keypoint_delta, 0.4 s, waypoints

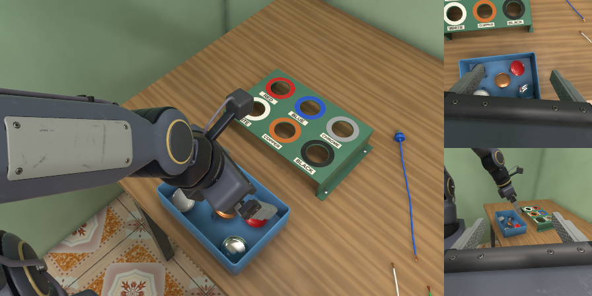R 117 363 -54, -31 9 95, 92 -21 32, 110. L 12 494 280, 43 86 28, 55 0 -83, 110. Camera 656, -3 82 57, 100 4 0

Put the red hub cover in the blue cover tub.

done
